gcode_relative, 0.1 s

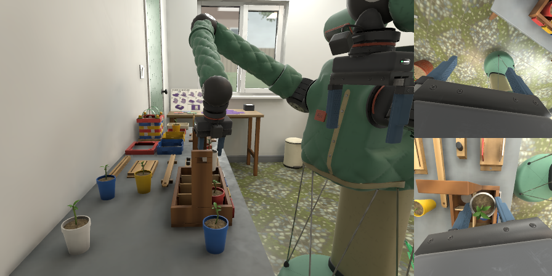R 606 -16 117, 0 -28 -96, -100 0 0, 53. L 471 398 270, 0 0 -100, 0 -100 0, 110. Base. Camera 850 718 351, -29 -93 -23, -95 30 1

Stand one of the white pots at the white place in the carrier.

T1 G91 G1 X0.9 Y0.6 Z-10.4 A0.0 B0.0 C0.0 S50.1
T2 G91 G1 X0.6 Y0.2 Z-0.4
